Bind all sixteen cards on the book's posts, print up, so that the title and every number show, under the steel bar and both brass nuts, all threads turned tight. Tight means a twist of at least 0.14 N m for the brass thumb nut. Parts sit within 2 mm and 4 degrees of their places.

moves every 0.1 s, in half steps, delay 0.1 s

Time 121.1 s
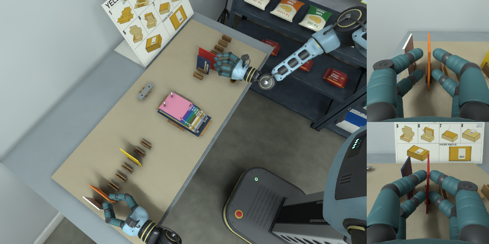C566 R533687405417509555555500583001t519492631i519509631m481508632r481491631e633630390 L439687264417509556556500583013t519515631i519485631m481485631r481514631e517625194

R502438499t500523485i500465475m500465474r500536475
R502408501t500524483i500464471m500463471r500536472
R501388498498500501500t500523485i500464472m500464472r500535473
R495380488490500505500
R485386474479502513500i500465473
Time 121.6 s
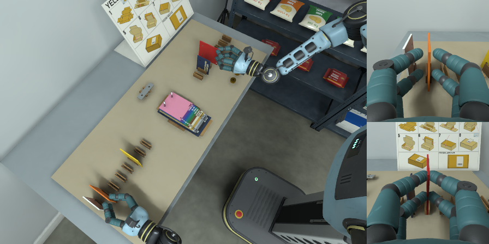C566 R533675405417509555555500583000t519494629i519507630m481506630r481493630e638624392 L439687264417509556556500583013t519515631i519485631m481485631r481514631e517625194

R472422454461504524500
R461460436446506532500e460498500
R453494423436506537500e441520494
R450508418431506540500e432530490
R451514416429508541500e433538486
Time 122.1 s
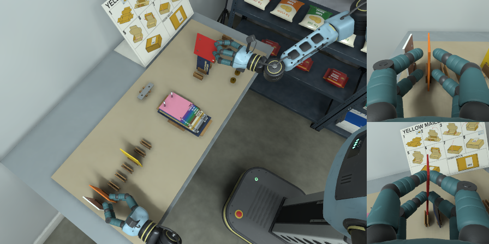C566 R527661394417512555555534576000t519494629i519507630m481506630r481493630e635622392 L439687264417509556556500583013t519515631i519485631m481485631r481514631e517625194

R451516414429508541500e432538483
R451516416429508541500e434544478
R451516416429506541500
R451516416429506541500
R451516416428506538500
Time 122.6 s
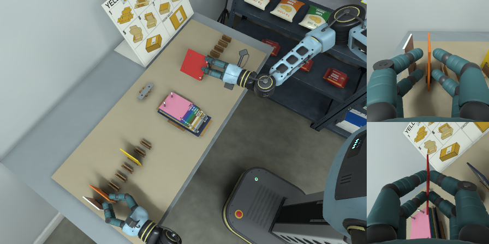C566 R518664380416515553544575550000t519494629i519507630m481506630r481493630e624629389 L439687264417509555556500583013t519515631i519485631m481485631r481514631e517625194

R451516416428506538500
R451518416429506539500
R452530416437506535500
R453542421447506530500
R460552431465504519500
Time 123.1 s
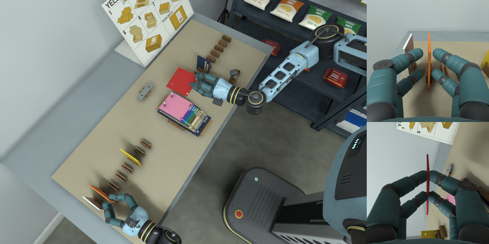C566 R507668363414517549523597506000t519494629i519507630m481506630r481493630e614639381 L439687264417509555556500583013t519515631i519485631m481485631r481514631e517625194

R470554447482500511500
R483542466
hold
hold
R502502499500500500500
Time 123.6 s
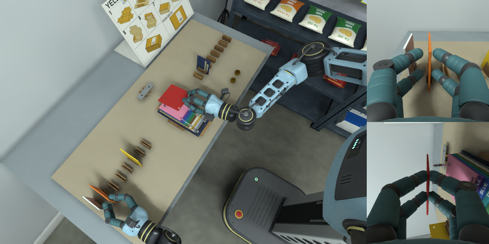C566 R501677353414517547514599491000t519494629i519507630m481506630r481493630e607647373 L439687264417509555556500583013t519515631i519485631m481485631r481514631e517625194

hold
Rt500522486i500464472
hold
hold
R503498503
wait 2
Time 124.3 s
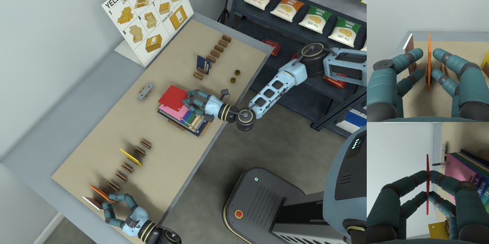C566 R501677353414517547514598491000t519494629i519507630m481506630r481493630e607647372 L439687264417509556556500583013t519515631i519485631m481485631r481514631e517625194

hold
R502506499499502498500e492496498
R501512498497504497500
R501520498495502494500
R501524498495502494500
R502530501494500492500
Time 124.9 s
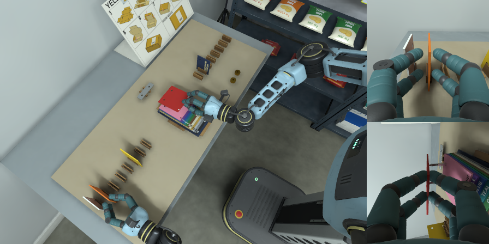C566 R501679353414519548516598489000t519494629i519507630m481506630r481493630e606647372 L439687264417509556556500583013t519515631i519485631m481485631r481514631e517625194

R502534501493500489500
R502528499
R502516499495500494500
hold
hold
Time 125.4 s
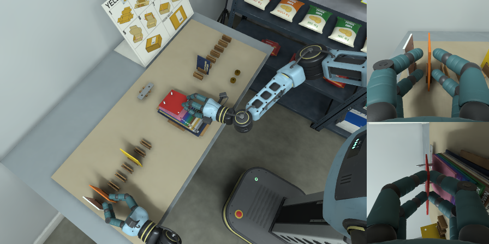C566 R501684353416525547521597486000t519494629i519507630m481506630r481493630e606648371 L439687264417509556556500583013t519515631i519485631m481485631r481514631e517625194

hold
hold
Rt500511494i500479488m500479488r500519489 L504498501t500495500i500505500m500505500r500495500
Rt499500500i500500499m500500499r500501500 L505498504
Rt500498500i500502500m500502500r500498500 Lr500495500
R504496501500502500500t500496500i500504500m500504500r500496500 Lt500495500i500505500m500505500r500494500
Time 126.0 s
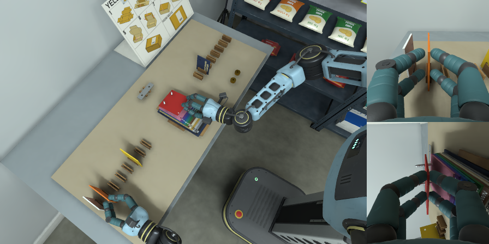C566 R501685353416526547521597485000t519493630i519509630m481508631r481492630e606648371 L439687264417509556556500583005t519511631i519489631m481489631r481511631e517625194

R499496504502508499500i500503500m500503500r500496500 L504498501t500495500i500505500m500505500r500495500
R497496503502514499500t500497500 Lt500495500i500505500r500495500
R500496500502520499500t500499500 L502494501t500495497i500508496m500508496r500491495
R509496492502522499500 L502484501t500486491i500524486m500523486r500476485
R519498487502524499500 L502460501t500477484i500535473m500535474r500465473
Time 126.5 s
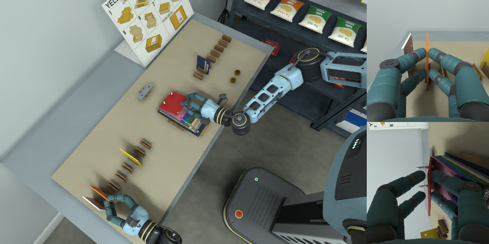C566 R500684353420526554521597485007t519489630i519512631m481512631r481488631e604649369 L439687264417509556556500583000t519507631i519492632m481492631r481507632e517625194

R526498483502524499500 L504434501t500475484i500537471m500537471r500463471
R529498480500524500500 L504404501t500476485m500536472
R531496480501524498500 L505384504502500501500t500477485
R540492493506518494500 L516376517508500494500
R551488511515510486500t500498501i500501500m500502500r500499500 L530386539517498486500
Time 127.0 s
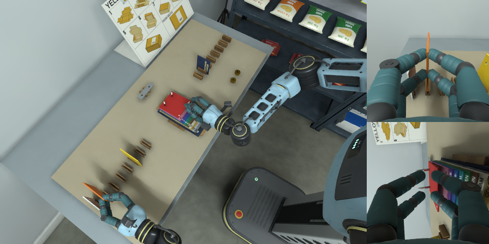C566 R505684350429526566519596482007t519489630i519512631m481512631r481488631e601652363 L439672264417509555555499583000t519506630i519493630m481493630r481506631e520619187

R562482538529498475500i500502500r500498500 L550422570532498476500
R567482560542490465500t500497501m500502500 L567462596544496467500
R562488578555482458500 L578492614552496460500
R552498583562478454500m500501500e542452567 L583508620555494456500e459512567
R545506585567476454500e540450560 L584514620556494454500
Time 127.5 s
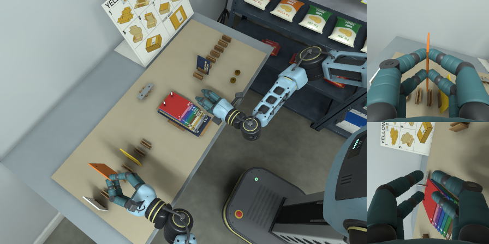C566 R516681359432523569538592506012t519486631i519514631m481514631r481486631e606649370 L449661280418511556550469581000t519506630i519493630m481493630r481506631e520617186

R541512584569476454500e538450554 L586514621556494454500
R541512586569476454500 L586514621556494454500
R541512586569476454500 L586514621555494456500
R541512584569476454500 L586514621556494454500
R541512584569476454500 L586514621556494454500
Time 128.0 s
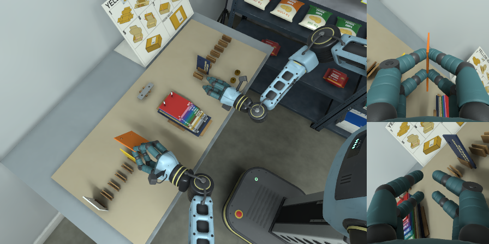C566 R523683375426514566557563552012t519486631i519514631m481514631r481486631e614639381 L465664303419515557531429563000t519506630i519493630m481493630r481506631e512621201

R541512584569476454500 L586514621556494454500
R537512585569476454500 L587514619556494454500
R527512582561478458500 L585516618556494454500e508556605
R512510577553480464500 L586516616555494456500e517556608
R489508564535486475500 L579528610547496462500e525556604
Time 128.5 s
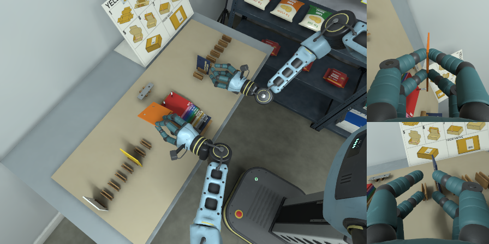C566 R529686391419509558558515580012t519486631i519514631m481514631r481486631e623631388 L481667327422517560503405531000t519506630i519493630m481493630r481506631e511631221

R472506550 L571540597539496470500e533556596
R472502531 L556552576525498480500
L542552555
L526540531
hold
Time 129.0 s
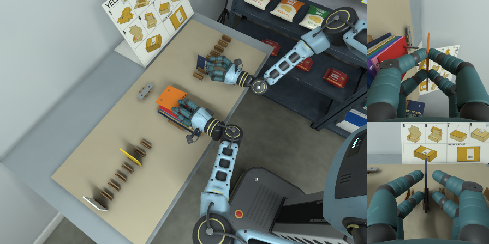C566 R525687400417509555555500583012t519486631i519514631m481514631r481486631e623629388 L493676344423517561486402510000t519506630i519493630m481493630r481506631e516642239

hold
L502502499t500478486m500536471
hold
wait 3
R499498496
hold
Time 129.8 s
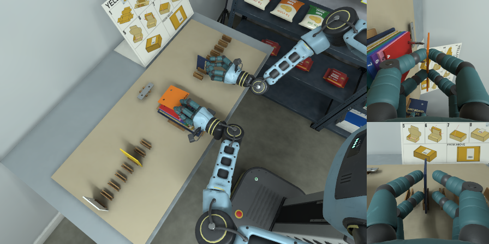C566 R525687400417509555555501583012t519486631i519514631m481514631r481486631e623629388 L494678346423517562486402510000t519506630i519493630m481493630r481506631e518643241

R500498494
hold
hold
hold
hold
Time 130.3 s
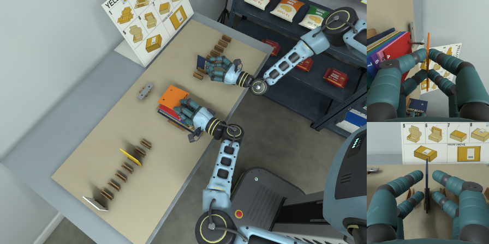C566 R525687399417509555555501583012t519486631i519514631m481514631r481486631e623629388 L494678346423517562486402510000t519506630i519493630m481493630r481506631e518643241

hold
L499506498501502498500
L499512498499504496500
R501498498 L499518498497504495500
L499522498495502494500
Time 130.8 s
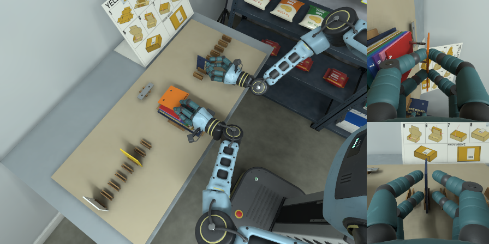C566 R525687399417509555555501583012t519486631i519514631m481514631r481486631e623629388 L494679346424518562485402510000t519506630i519493630m481493630r481506631e518643241

L501526498494502492500
L501528498493500489500
L502520499495500490500
L502512499
hold
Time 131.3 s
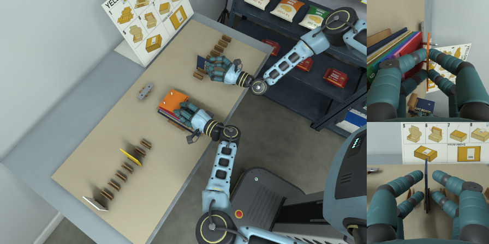C566 R525687399417509555555501583012t519486631i519514631m481514631r481486631e623629388 L494684346426525562479403514000t519506630i519493630m481493630r481506631e518644241

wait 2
Lt500483491i500529480m500529480r500471480
L501498498t500494498i500511495m500511495r500489495
Lt500501500i500499500m500499500r500501500
Lt500503500i500497500m500497500r500503500
Lt500505500i500495500m500495500r500505500
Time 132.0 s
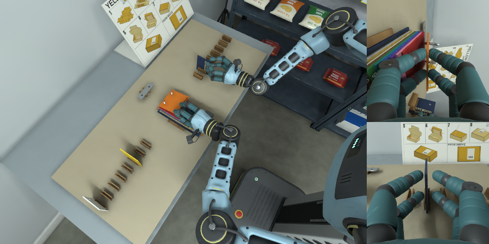C566 R525687399417509555555501583012t519486631i519514631m481514631r481486631e623629388 L494684346426526562479403515000t519508630i519491631m481491631r481508631e518644241

hold
Lt500502500
Lr500502500
hold
hold
L501498498
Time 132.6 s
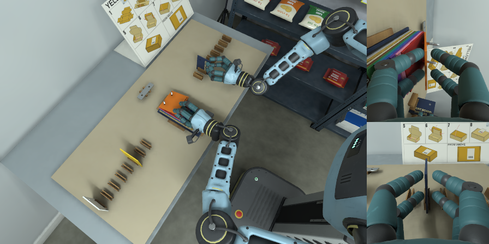C566 R525687399417509555555501583012t519486631i519514631m481514631r481486631e623629388 L494684346426526562479403515008t519512630i519487631m481487631r481512631e518644241

L496496501498492501500
L495496503497486503500
L500496500497480503500
L510498495498478501500
L520498489498476501500
L526498483500476500500
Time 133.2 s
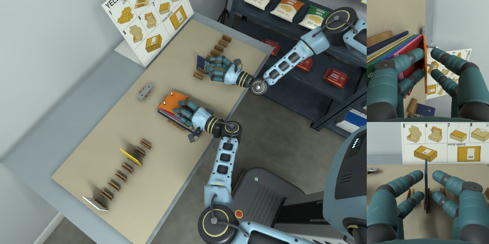C566 R525687399417509555555501583012t519486631i519514631m481514631r481486631e623629388 L493684346421526555479403514008t519512630i519487631m481487631r481513631e520645245

L529498482500476500500r500501500
L528496477499476502500
L521492467490480505500
L511486451480486511500t500501500i500499500m500499500r500501500
L491480428465496519500t500502501
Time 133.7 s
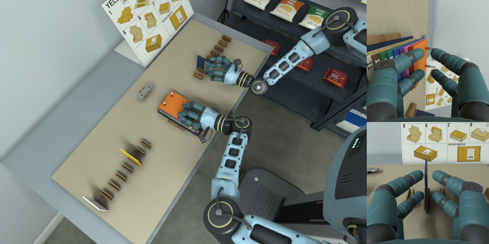C566 R525687399417509555555501583012t519486631i519514631m481514631r481486631e623629388 L498683342413526542477403512008t519512630i519487631m481487631r481513631e523648249

L473478412452506527500r500501500e456464445
L454488404441514534500t500502501i500499500m500499500e450452432
L441498405435520541500
L436508407432522544500
L434512409431524546500
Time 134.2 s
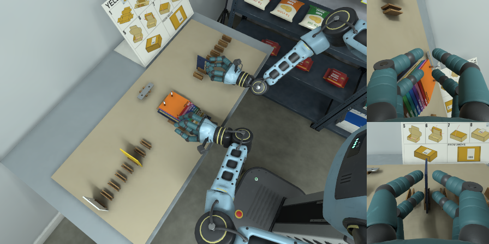C566 R525687399417509555555501583012t519486631i519514631m481514631r481486631e623629388 L493681327410522538495409542012t519514631i519486631m481486631r481514631e516642239

L434514409431524546500
L433514410431524546500
L435514411431524546500
L435514411431524546500
L435514411431524546500e496468424
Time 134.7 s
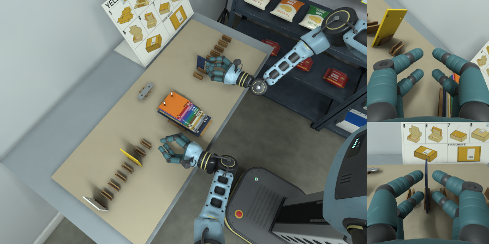C566 R525687399417509555555501583012t519486631i519514631m481514631r481486631e623629388 L480683310411513544529441575012t519514631i519486631m481486631r481514631e511633225

L435512413432524544500e506480414
L433512425439522542500e508486425
L432512443447520536500e509492444
L434510476465514525500e506500475
L441508501e502508499
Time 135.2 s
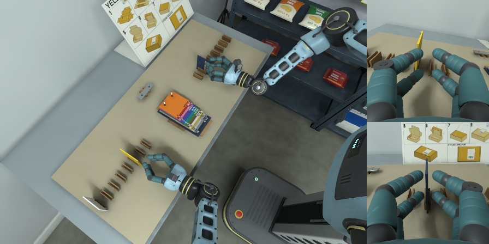C566 R525687399417509555555500583012t519486631i519514631m481514631r481486631e623629388 L467686295416509553553489584012t519514631i519486631m481485631r481514631e511628210

L461504511
L478500510498500501500
hold
L500498500
hold
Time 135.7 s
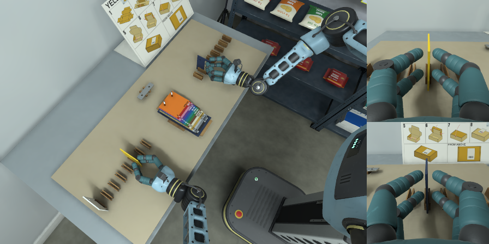C566 R525687399417509555555501583012t519486631i519514631m481514631r481486631e623629388 L459687296417509555556500583012t519514631i519486631m481485631r481514631e512629210

hold
hold
hold
hold
L504500501
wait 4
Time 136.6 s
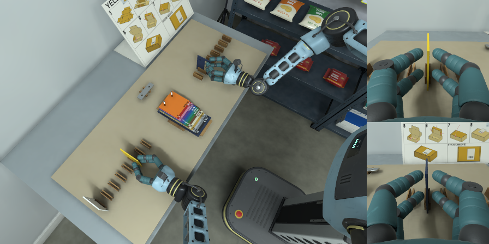C566 R525687399417509555555501583012t519486631i519514631m481514631r481486631e623629388 L459687296417509555555500583012t519514631i519486631m481485631r481514631e512629210

Lt500495500i500505500m500505500r500495500
hold
Lt500494500i500505500r500495500
Lt500494500i500505500m500505500r500495500
Lt500495500i500505500m500505500r500495500
Lt500499500i500501500m500505500r500495500
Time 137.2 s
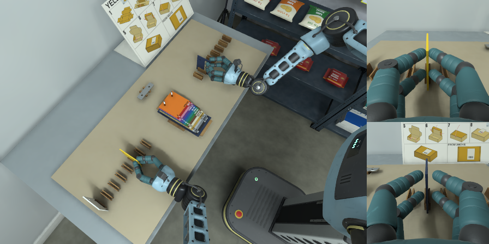C566 R525687399417509555555501583012t519486631i519514631m481514631r481486631e623629388 L459687296417509555555500583001t519508632i519490631m481491631r481509631e512629210

Lt500494497i500509496m500508496r500492496
Lt500484490i500524485m500523486r500477486
Lt500475484i500536474m500534474r500465474
Lt500474482i500538471m500536471r500464471
Lt500475483m500536472
hold
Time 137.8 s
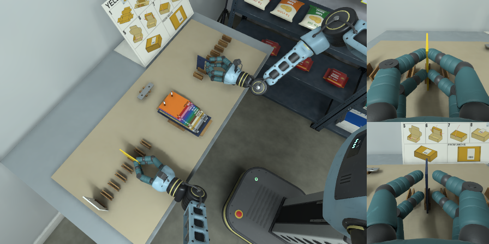C566 R525687399417509555555501583012t519486631i519514631m481514631r481486631e623629388 L459687296417509555555500583000t519505630i519492631m481493630r481506630e512629210

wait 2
L502494501
L502488501
L502472501
L502452499
L501424498
L502396501
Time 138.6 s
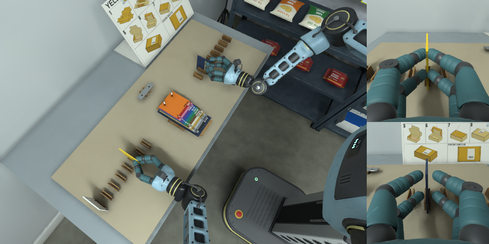C566 R525687399417509555555501583012t519486631i519514631m481514631r481486631e623629388 L459684296417509555555500583000t519505630i519492631m481493630r481506630e511628209

L505382506505500497500
L514378517514500490500
L525404535527498479500
L537444555542496467500e491490522
L548482569555494458500e486512552
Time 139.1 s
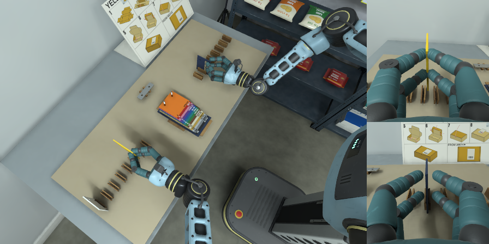C566 R525687399417509555555501583012t519486631i519514631m481514631r481486631e623629388 L460664298417510555555492583000t519505630i519492631m481493630r481506630e512619201

L553504579560494454500t500476485
L557512580563492450500
L557516580564492449500
L559516581564494449500
L557518580564494449500
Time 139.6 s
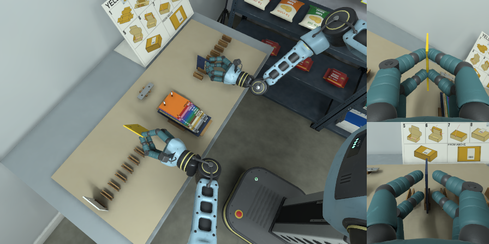C566 R525687399417509555555501583012t519486631i519514631m481514631r481486631e623629388 L470663313418514556541446573000t519505630i519492631m481493630r481506630e510624212

L557516580563494450500
L557518580564492449500
L557518580564492449500
L557518580564492449500
L558524578560494454500e525552568
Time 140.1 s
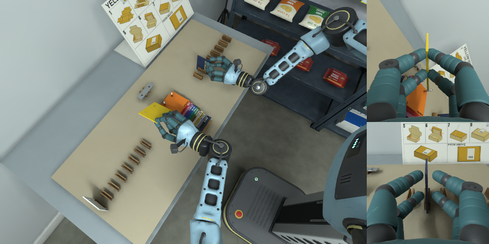C566 R525687399417509555555501583012t519486631i519514631m481514631r481486631e623629388 L480666329421517559513411543000t519505630i519492631m481493630r481506630e511634225

L556536578552496460500
L550548570539498470500
L543556557522498482500
L532548539511500491500
L519532520
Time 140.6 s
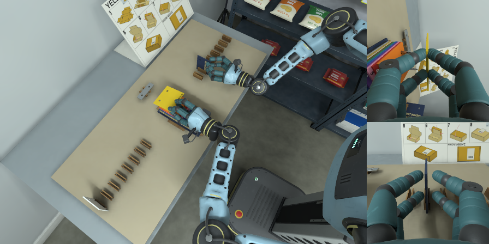C566 R525687399417509555555501583012t519486631i519514631m481514631r481486631e623629388 L490674344423517561487401511000t519505630i519492631m481493630r481506630e517644238

hold
hold
hold
hold
hold
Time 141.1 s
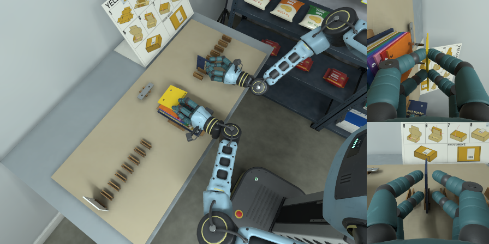C566 R525687399417509555555501583012t519486631i519514631m481514631r481486631e623629388 L492678347423517562486401510000t519505630i519492631m481493630r481506630e519646241

hold
L501498496
L499498496
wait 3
L501506498499500498500
L500512500497502497500
L502518501497502495500
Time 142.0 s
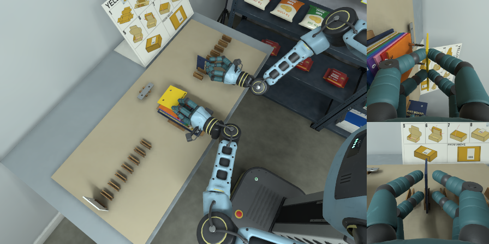C566 R525687399417509555555501583012t519486631i519514631m481514631r481486631e623629388 L492678347423517562486402510000t519505630i519492631m481493630r481506630e519646241

L502520499495502494500
L502520499494500492500
L501520498493500489500t500477486i500537470m500536471
hold
hold
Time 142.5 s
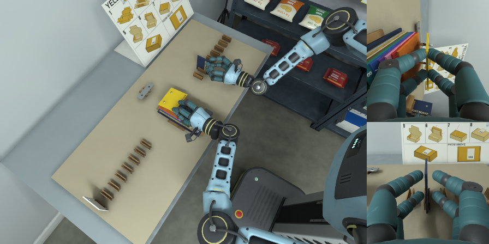C566 R525687399417509555555501583012t519486631i519514631m481514631r481486631e623629388 L492682347425523562481403513000t519505630i519492631m481493630r481506630e519647241

L501502496499500498500
hold
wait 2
Lt500482490i500530480m500529480r500471480
Lt500494497i500511495m500511495r500489495
L501498498t500501500i500499500m500499500r500501500
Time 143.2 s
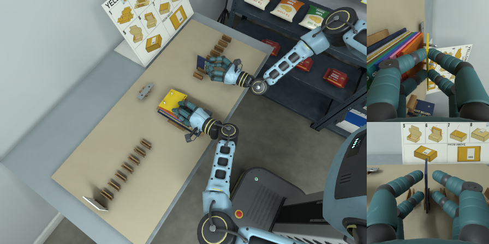C566 R525687399417509555555501583012t519486631i519514631m481514631r481486631e623629388 L492683347425526562479403515000t519505630i519493630m481493630r481506630e519647241

Lt500503500i500497500m500497500r500503500
Lt500505500i500495500m500495500r500505500
Lt500507500i500494500m500494500r500506500
Lt500506500
Li500498500m500497500
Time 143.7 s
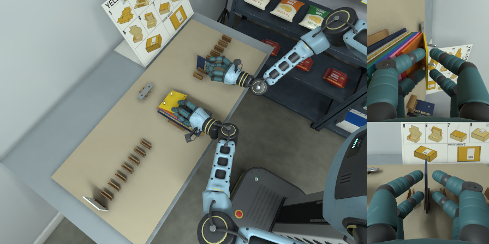C566 R525687399417509555555501583012t519486631i519514631m481514631r481486631e623629388 L492683347425526561479403515007t519511631i519488631m481488631r481511631e519647241

Lm500499500
hold
L501498498
L498496501498492501500
L495496503498486501500
L502494501498480501500
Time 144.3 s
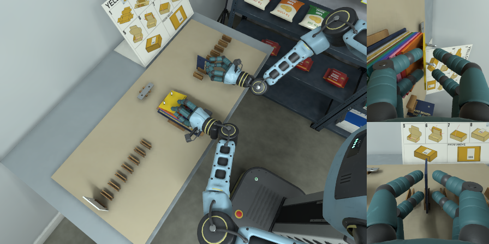C566 R525687399417509555555501583012t519486631i519514631m481514631r481486631e623629388 L492683347425526561479403515013t519515631i519485631m481485631r481514631e519647241

L510496495498476501500
L521496487498476501500
L526498483499476502500
L531498482500476500500
L528498477499476502500
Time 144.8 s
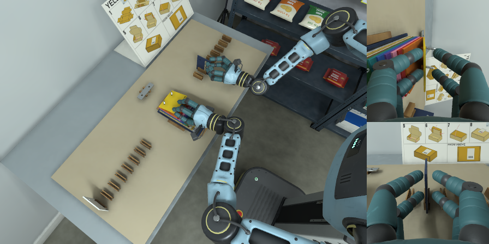C566 R525687399417509555555501583012t519486631i519514631m481514631r481486631e623629388 L494683346417526549478403513013t519515631i519485631m481485631r481514631e523649247

L520490462490482505500
L505484443478488510500
L484478418463498518500
L460480398454506526500e451464426
L438488383449512530500
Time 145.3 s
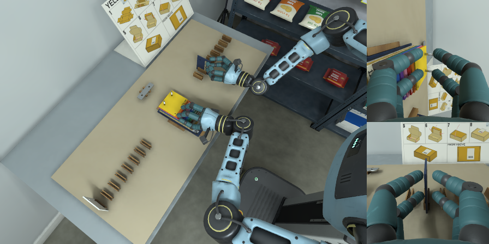C566 R525687399417509555555501583012t519486631i519514631m481514631r481486631e623629388 L496681338411526538480404520013t519515631i519485631m481485631r481514631e523649246

L424498374448514532500
L416506372448516534500
L412510370448518534500
L412512370448518534500
L412512370448518534500
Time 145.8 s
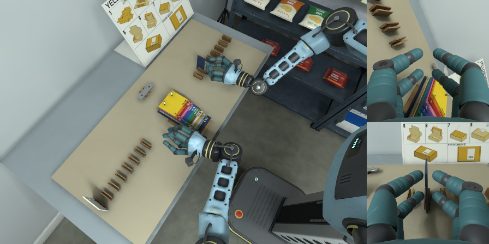C566 R525687399417509555555501583012t519486631i519514631m481514631r481486631e623629388 L481681313410519539506417555013t519515631i519485631m481485631r481514631e513638220

L412510370450518535500e497442394
L414510371450518535500
L412510370450518535500
L412512372450518535500
L413512373450518535500
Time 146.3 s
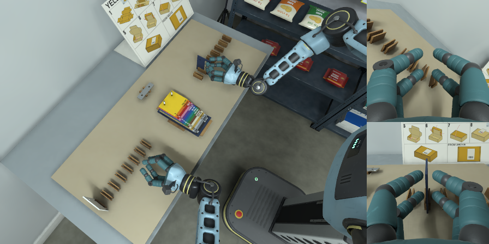C566 R525687399417509555555501583012t519486631i519514631m481514631r481486631e623629388 L465683290411513544529441575013t519515631i519485631m481485631r481514631e514630204

L414512371448518534500
L414510371448518534500
L413510375450518533500
L415510390455516530500e512484474
L418510414461514526500e498492499
